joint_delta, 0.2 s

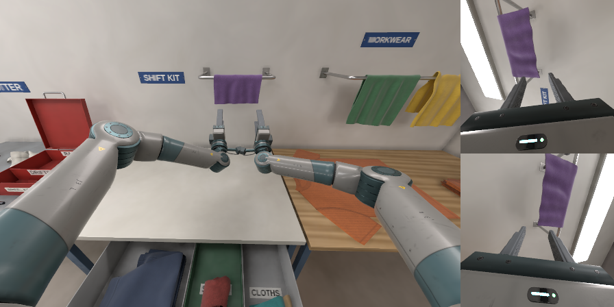R joints 80 28 -93 88 -37 -67 20, 893 -136 565, 92 0 38, -38 -1 92, 62. L joints 98 11 -124 81 -19 -81 40, 897 47 566, 92 1 39, 39 -2 -92, 60. Torso joints 694. Base. Head 0 32. Camera 147 -1 823, 85 0 -53, 0 -100 0

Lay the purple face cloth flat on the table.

R503473498421432522553500 L482488510431448518505500 B500500500
